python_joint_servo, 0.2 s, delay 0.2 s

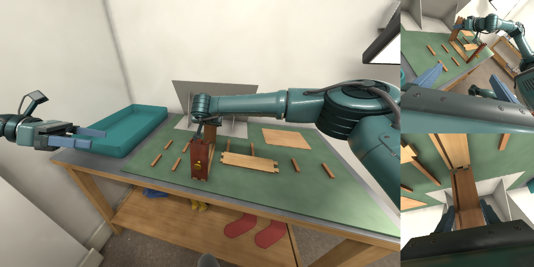R joints 107 7 -108 78 -121 74 -90, 639 -14 132, 74 -15 -65, 19 98 0, 57. L joints 13 67 14 102 -49 81 -32, 415 317 194, 27 -90 -35, -86 -39 33, 110. Torso joints 259. Base. Camera 119 5 408, 84 4 -53, 5 -100 0
right.servo_j([1.865, 0.119, -1.879, 1.356, -2.106, 1.283, -1.564])
right.gripper.move(0.057)
left.servo_j([0.222, 1.163, 0.245, 1.786, -0.859, 1.422, -0.566])
left.gripper.move(0.110)
torso.move(0.259)
base.move(0.000, 0.000, 0.000)

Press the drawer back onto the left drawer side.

right.servo_j([1.858, 0.120, -1.885, 1.366, -2.115, 1.281, -1.552])
right.gripper.move(0.045)
